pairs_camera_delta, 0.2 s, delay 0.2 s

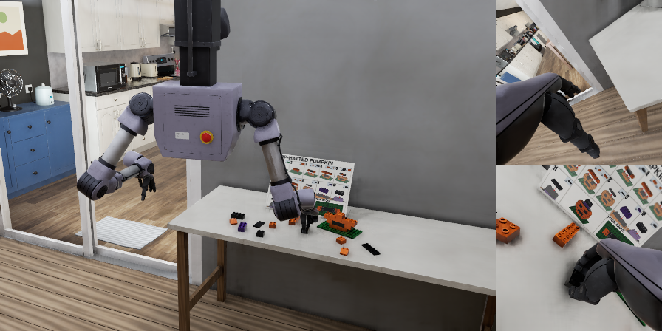R 265 294 2127, -2 95 30, 29 -28 92, 28, tips 14 25 125, 22 68 125, 5 68 125, -11 40 66, -27 38 59. L -474 134 2153, -2 95 30, -18 29 -94, 96, tips 15 12 123, 26 -105 124, 5 -106 125, -16 -106 122, -40 -102 103. Base. Camera 929, 2 -95 -30

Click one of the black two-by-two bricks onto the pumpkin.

R: position x=+2 y=-6 z=-1 rotation rx=+0.0 ry=+0.0 rz=+0.1 grip=-17 thumb thumb_x=+4 thumb_y=+34 thumb_z=-13 index index_x=-2 index_y=-20 index_z=-6 middle middle_x=+0 middle_y=-18 middle_z=-7 ring ring_x=+0 ring_y=+0 ring_z=-5 little little_x=+0 little_y=+0 little_z=-4 | L: position x=+0 y=+0 z=+0 thumb thumb_x=+0 thumb_y=+0 thumb_z=+0 | base forward=+0 left=+0 turn_left=+0.0
